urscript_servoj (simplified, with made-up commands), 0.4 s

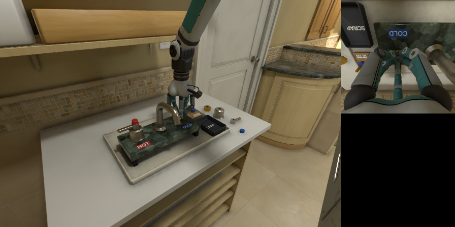R joints 12 51 94 0 36 -39, 613 -120 111, -1 0 -100, 89 45 -1, 18, tips 0 -16 146, 16 -6 147, 11 14 146, -11 14 146, -16 -6 146. Torso joints 860. Base. Camera 205 346 469, 61 -61 -51, -71 -71 0
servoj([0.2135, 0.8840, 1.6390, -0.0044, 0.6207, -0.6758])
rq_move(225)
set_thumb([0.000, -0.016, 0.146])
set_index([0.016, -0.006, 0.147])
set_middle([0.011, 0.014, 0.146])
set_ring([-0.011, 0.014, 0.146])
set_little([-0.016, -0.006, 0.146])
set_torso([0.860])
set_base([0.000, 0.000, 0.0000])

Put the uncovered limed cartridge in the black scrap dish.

servoj([0.2635, 0.7544, 1.7173, 0.0010, 0.6654, -0.7298])
rq_move(223)
set_thumb([0.000, 0.010, 0.128])
set_index([-0.021, 0.007, 0.115])
set_middle([-0.011, -0.016, 0.117])
set_ring([0.012, -0.015, 0.116])
set_little([0.018, 0.006, 0.117])
set_base([0.000, 0.000, 0.0001])
